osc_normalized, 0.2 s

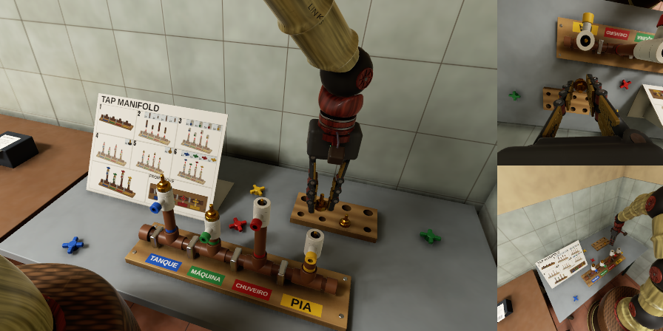R 333 -505 196, 1 -1 -100, 18 98 -1, 27. Base. Camera -177 -322 638, 82 -4 -57, -4 -100 2

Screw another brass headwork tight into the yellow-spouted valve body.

[-0.190, 0.085, 0.138, 0.010, -0.003, 0.331, 0.99, 0.000, 0.000, 0.000]
